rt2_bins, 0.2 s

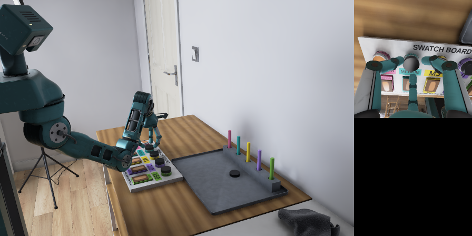R 467 326 57, 0 0 -100, -41 -91 0, 46, tips 0 -32 152, 26 15 152, -27 16 152. Base. Camera 170 -941 618, 31 89 -32, 94 -34 -6

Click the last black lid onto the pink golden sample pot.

0 146 104 139 128 128 121 155 128 127 128 129 129 128 127 128 128 128 128 128
